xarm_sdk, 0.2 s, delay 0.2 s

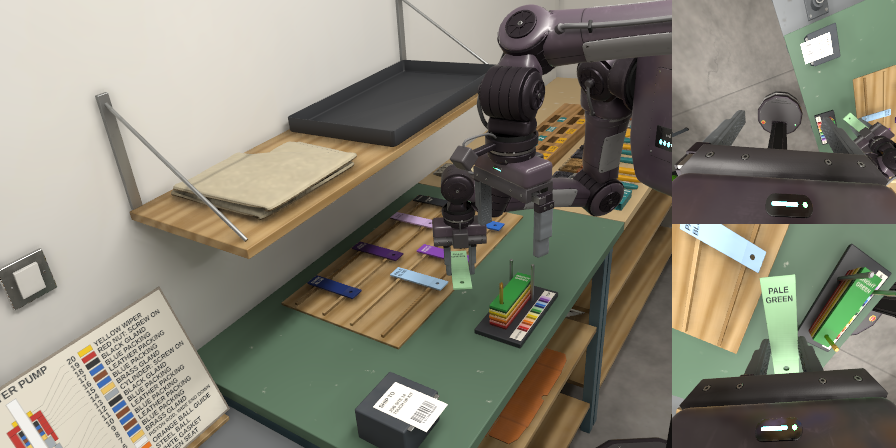R 362 -343 148, 1 0 -100, -84 54 -1, 39. L 512 -6 446, 0 0 -100, 0 -100 0, 110. Base. Camera 1048 609 909, -35 -81 -47, -88 45 -13
right.set_servo_cartesian([361.8, -343.3, 148.1, -179.6, 0.1, -122.4])
right.set_gripper_position(300)
left.set_servo_cartesian([511.8, -5.6, 445.5, -179.9, 0.2, -0.1])
left.set_gripper_position(850)
base.move(0.0, 0.0, 0.0)

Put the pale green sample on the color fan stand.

right.set_servo_cartesian([282.3, -300.8, 148.5, -179.9, 0.0, -150.0])
right.set_gripper_position(0)
left.set_servo_cartesian([511.6, -5.4, 445.7, -179.9, 0.1, -0.1])
